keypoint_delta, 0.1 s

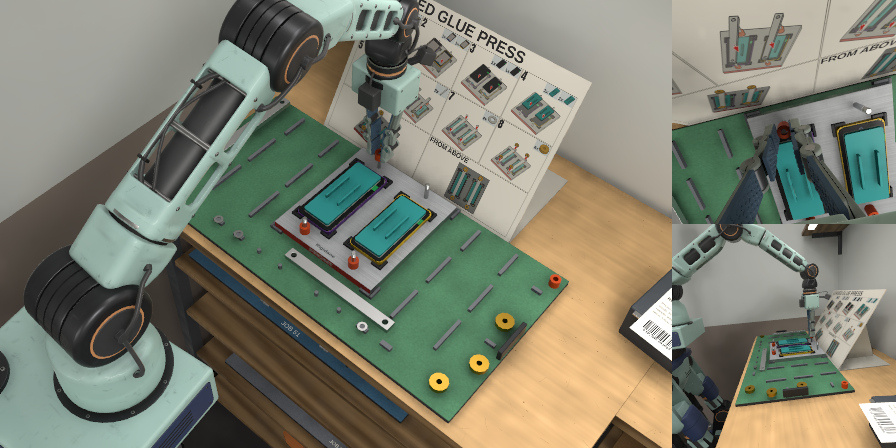R 88 1058 1017, 0 100 1, 76 1 -65, 17. Base. Camera 1137, 1 78 62, 100 -1 0

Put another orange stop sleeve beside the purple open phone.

R500506500505500495495500504 B500500500
